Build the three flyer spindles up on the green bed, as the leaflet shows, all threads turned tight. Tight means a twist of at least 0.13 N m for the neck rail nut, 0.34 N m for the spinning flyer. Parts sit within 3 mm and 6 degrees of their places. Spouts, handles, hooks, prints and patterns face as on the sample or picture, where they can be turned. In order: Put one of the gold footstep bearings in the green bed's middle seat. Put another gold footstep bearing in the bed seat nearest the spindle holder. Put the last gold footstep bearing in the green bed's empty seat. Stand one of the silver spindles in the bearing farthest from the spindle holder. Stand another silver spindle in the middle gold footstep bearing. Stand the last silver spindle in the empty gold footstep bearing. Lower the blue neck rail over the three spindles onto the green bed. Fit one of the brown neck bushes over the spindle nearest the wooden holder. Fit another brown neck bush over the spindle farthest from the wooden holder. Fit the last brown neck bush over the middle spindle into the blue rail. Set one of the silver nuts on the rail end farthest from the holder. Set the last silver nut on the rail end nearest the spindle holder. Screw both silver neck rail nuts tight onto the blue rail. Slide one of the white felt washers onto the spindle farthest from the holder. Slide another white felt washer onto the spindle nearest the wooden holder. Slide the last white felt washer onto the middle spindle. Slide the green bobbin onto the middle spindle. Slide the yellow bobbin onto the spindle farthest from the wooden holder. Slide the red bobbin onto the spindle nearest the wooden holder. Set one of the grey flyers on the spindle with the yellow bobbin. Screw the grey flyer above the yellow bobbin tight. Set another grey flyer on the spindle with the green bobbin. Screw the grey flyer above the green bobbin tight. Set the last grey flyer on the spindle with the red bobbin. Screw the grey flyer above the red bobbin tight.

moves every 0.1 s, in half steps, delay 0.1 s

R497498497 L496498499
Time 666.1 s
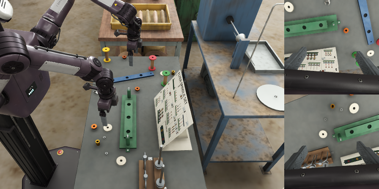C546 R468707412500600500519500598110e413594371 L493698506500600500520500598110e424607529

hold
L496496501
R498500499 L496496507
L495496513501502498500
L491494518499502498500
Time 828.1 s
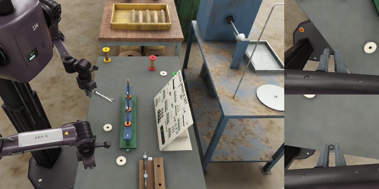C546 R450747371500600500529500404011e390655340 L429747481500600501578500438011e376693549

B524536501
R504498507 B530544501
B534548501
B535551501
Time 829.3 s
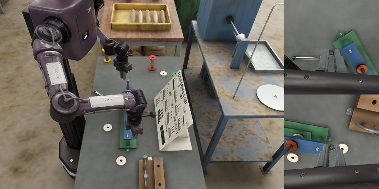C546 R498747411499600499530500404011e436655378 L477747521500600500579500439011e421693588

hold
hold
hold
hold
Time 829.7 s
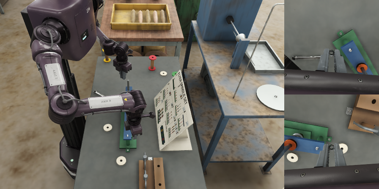C546 R497747410500600500530500404011e436655377 L476747520500600501579500438011e421693587

hold
hold
hold
R488500507500496500500 L502500494500496500500
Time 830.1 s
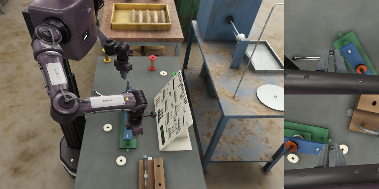C546 R498747411500600500530500405011e436655378 L477747521500600500579500438011e421693587

R479502517500492500500 L509502488500488500500
R465506530500484500500 L518504478500480500500
R455508538500480500500 L525504467498472499500
R458506533501484498500 L526504463498468499500
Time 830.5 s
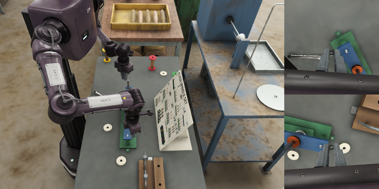C546 R493748414500600500536500407011e435655377 L479748518500600501584500445011e424695585

R472504522502488499500 L524506465500468500500
R485500511 L519504474500476500500
R495500505 L512502485498486499500
L506500493
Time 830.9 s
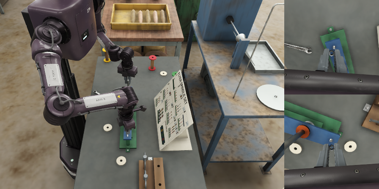C546 R487749419501600501545500411011e432656376 L484749510500600500594500465011e431699578

L500498500500498500500
hold
hold
hold
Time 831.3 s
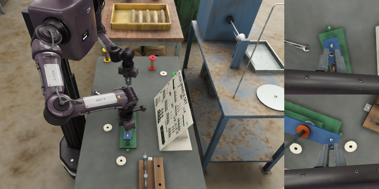C546 R487749419500600501545501410011e432656376 L485749509500600500595500468011e432700577

hold
R499498504
R501498504 L499500504
R499498504498500499500
R499498502
hold
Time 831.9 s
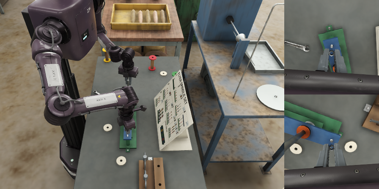C546 R487749419501600500545500410011e432656376 L485749509500600500595500468011e431700577

hold
R498510501 L499512502
R499522502499500502500 L499522502501500498500
R499530502 L498528501
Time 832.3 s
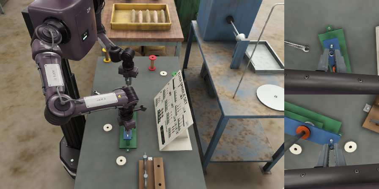C546 R487751419500600500545500410011e433657377 L485751509500600500595500468011e430700576

R499528502 L498530501
R499522502 L498524501
R499514502 L498514501
R498508501 L499508502
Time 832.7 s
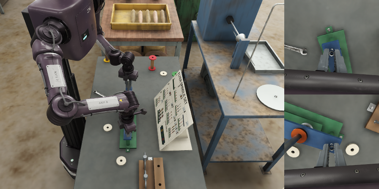C546 R488757419500600500545500410011e434659378 L485757509500600500595500468011e427700574

R498506501500506500500 L499506502498506499500
R499502502500536500500 L499504502498534499500
R499502502500568500500 L499502502500566500500
R499502502500582500500 L499504502500582500500
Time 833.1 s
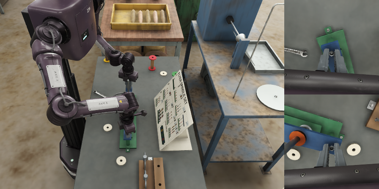C546 R488757419500600500527500404011e433660379 L485757509500600500588499452011e424700573

R499502502500584500500 L499504502500584500500
R499502502500584500500 L499504502500584500500
R499502502500584500500 L500504500500586500500
R499502502500584500500 L500504500500586500500
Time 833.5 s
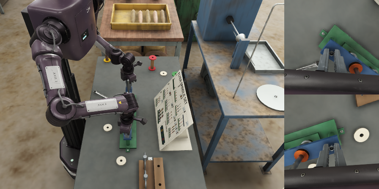C546 R488757419500600500466500406011e431663379 L485758509500600500542500409011e420700572

R499502502500580500500 L498504499500580500500
R499502502500550500500 L498504499500550500500
R499502502500518500500
hold
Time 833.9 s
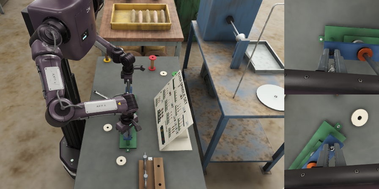C546 R488757419500600500428500430011e430664380 L485758509500600500498500400011e419700571

hold
R499498502 L499500502
hold
hold
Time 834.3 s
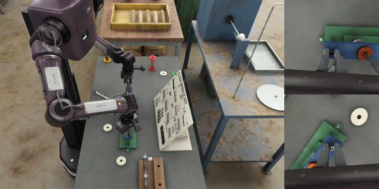C546 R488757419500600501428500431011e430664380 L485758509500600500498500400011e418700571

hold
hold
hold
hold
hold
R499498502500500500510 L499500502500500500510
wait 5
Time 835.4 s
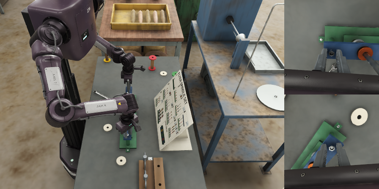C546 R488757419500600501428500431021e430664380 L485758509500600500498500400021e419699570

hold
Le492500492
L498498501
Le488502482
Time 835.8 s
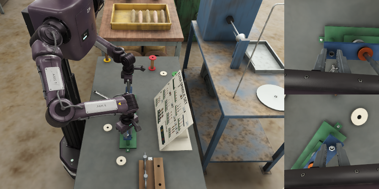C546 R488757419500600501428500431021e430664380 L485758509500600500498500400021e418699570

L498500501498500499500
L498500501e491502479
R498498501 Le494504474
Le499504473
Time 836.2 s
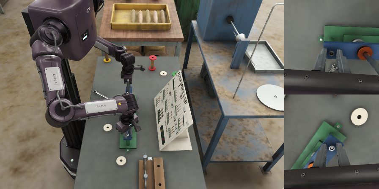C546 R488757419500600501428500431021e430664380 L485757509500600499498499400021e415700566

Le501504473
Le503506474
Le503506472
Le504506468
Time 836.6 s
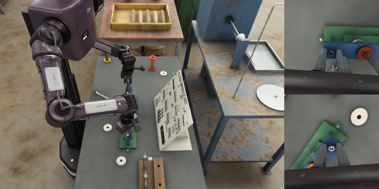C546 R488758419500600501428500431021e430664380 L485757509500600499498499400021e415701561

Le507506467
R499500502500476500500 L498500501500476500500
R499502502500432500500 L499502502500432500500
R499500502500400500500 L499502502500400500500
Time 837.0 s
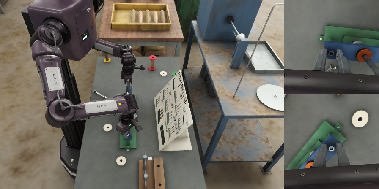C546 R488758419500600501438500421021e430664380 L485758509500600499512499401021e416701558

R499498502500390500500 L499500502500390500500
R499498502500390500500 L498500501500390500500
R499498502501390498500 L498500501500392500500
R499498502501390498500 L498500501500390500500
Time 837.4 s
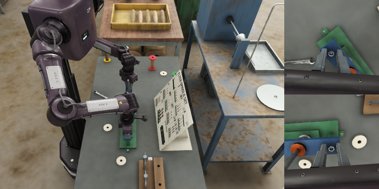C546 R488758419500600500526500403021e433661379 L485758509500600500587500450021e416700565

R498498501500390500500 L498500501500390500500
R498498501500388500500 L497498503500390500500
R499498502500390500500 L499498504500390500500
R498498501500414500500 L499500502500390500500
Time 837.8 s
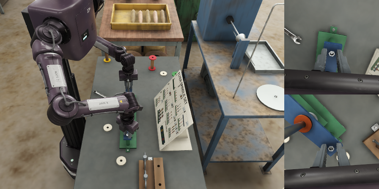C546 R488758419500600500589500455021e434658378 L485758509500600500595500532021e417699569

R499498502500460500500 L499500502501392498500
R498498501500490500500 L498500501500390500500
L498498501500390500500
L498498501500390500500
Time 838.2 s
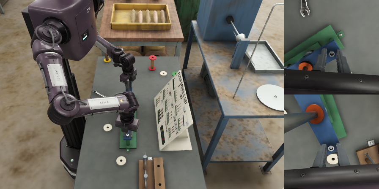C546 R488758419500600500596500472021e435657378 L485758509500600501540500592021e420700572

L499498502500390500500
L499500502500392500500
L498500501500392500500
L498498501500390500500
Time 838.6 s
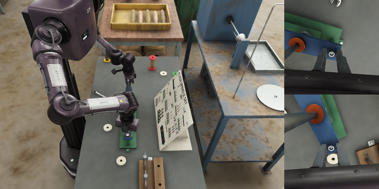C546 R488758419500600500596500472021e435657378 L485758509499600500459499591021e424700573

L498498501500390500500e515504500
L499500502500416500500
L498500501500460500500
hold
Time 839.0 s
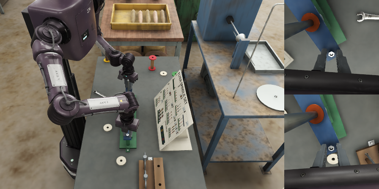C546 R488758419500600500596500471021e435657378 L485758509499600500415499552021e426701573

hold
R499498502500500500479 L499498504500500500479
hold
L499500502
hold
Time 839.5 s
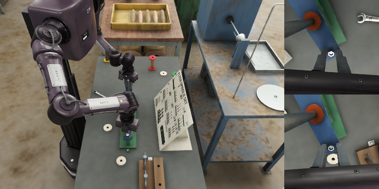C546 R488758419500600500596500471016e435657378 L485758509499600500415499552012e426701573

hold
hold
R500498500500524500500 L498500501500526500500
R500498500500568500500 L498500501500570500500
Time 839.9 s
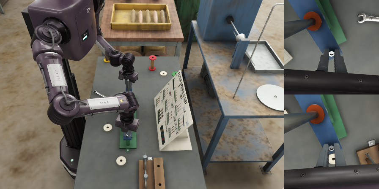C546 R488758419499600500595501469011e435658378 L485758509499600500416499554011e426701573

R500498500498598499500 L498500501500598500500
R500498500498608499500e497510503 L498500501500606500500
R500498500498610499500 L498500501500608500500
R502498501498610499500 L498500501500610500500
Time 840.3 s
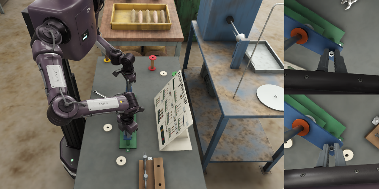C546 R487758419499600500552501415011e433660378 L485758509500600500473499596011e422700572

R502498501498610499500 L498500501500608500500
R502498501498610499500 L498500501500608500500
R502498501498610499500 L498500501500608500500
R502500501498610499500 L498500501500608500500
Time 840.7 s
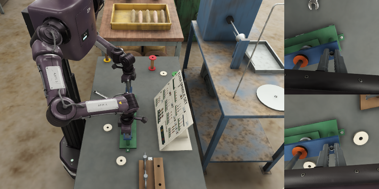C546 R487758419499600501473500404011e431663379 L485758509500600501553499585011e418700571

R502500501498610499500 L498500501500608500500
R500500500498610499500 L498500501500608500500
R500500500498610499500 L498500499500608500500
R500500500498610499500 L498500499500608500500
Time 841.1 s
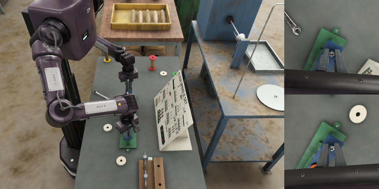C546 R488758419500600501411500454011e429667380 L485758509501600500598499519011e416700567

R500500500498610499500 L498500499500608500500
R500500500498610499500 L498500499500608500500
R500500500498610499500e498510506 L498500499500608500500
R500500500498610499500e503502503 L496500499500608500500
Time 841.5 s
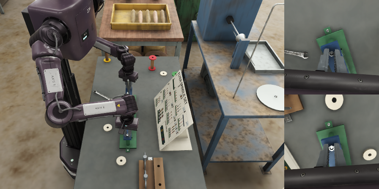C546 R488758419500600501403500524011e427669381 L485758509501600500586499449011e416700564

R500500500498610499500e506498502 L496500501500608500500
R500500500498610499500 L496500501500608500500
R500500500500610500500e503502503 L496500501500608500500
R500500500500610500500 L496500501500608500500
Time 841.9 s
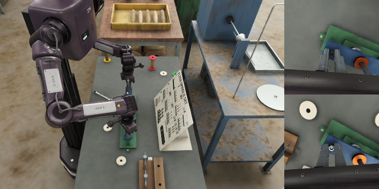C546 R488758419500600500461500592011e427669382 L485758509501600499511499401011e417701557

R500500500498608499500e504500501 L496500501500584500500
R500500500498610499500e509494498 L496500501502540501500
R500500500498610499500
R500500500498610499500 L496500501500500500500
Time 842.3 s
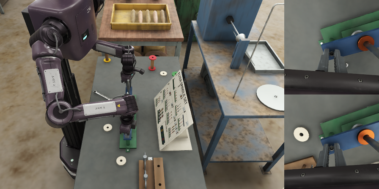C546 R488758419500600500541500591011e427669382 L485758509501600500463500407011e417702553

R500500500498586499500
R500500500498542499500
hold
hold
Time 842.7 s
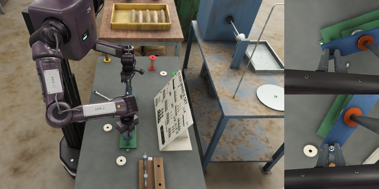C546 R488758419500600500579500562011e426671383 L485758509501600499463500407011e417702554

R498498501500500500500 L498500501500500500500
hold
hold
hold
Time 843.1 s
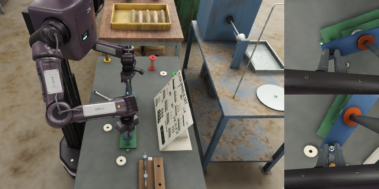C546 R488758419499600500579500562011e426671383 L485758509501600499462500408011e417702554

L498500501500500500500
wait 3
R498498501500500500510 L498500501500498500510
hold
hold
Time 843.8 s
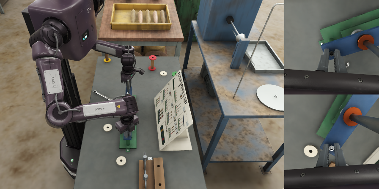C546 R488758419499600500579500562011e426671383 L485758509501600499461500408011e417702554

hold
hold
hold
L501498502
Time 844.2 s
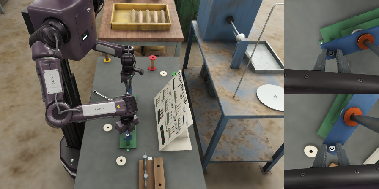C546 R487758419499600500579500562021e426671383 L485758509501600500461500408021e417702554

R501498502498472499500 L499498502499468502500
R501500502499430498500 L498500501499422502500
R499500502501402498500 L498500501500396500500
R498498501500394500500 L498500501500390500500
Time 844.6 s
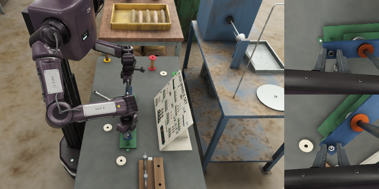C546 R488758419500600500544500590021e427670382 L485758509500600500509500400021e416701557

R499498502500394500500 L498500501500390500500
R499498502500394500500 L499498502500390500500
R498498499500394500500 L499498502500390500500
R499498502500394500500e514482493 L498500501500390500500
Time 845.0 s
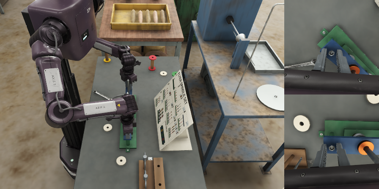C546 R488758419501600500466500594021e428667381 L485758509500600500580500441021e416700562

R497498503500394500500 L498500501500390500500
R499496502500394500500 L499498502501390498500
R499498502500394500500 L499498502501392498500
R499498502500394500500 L499500502498392499500
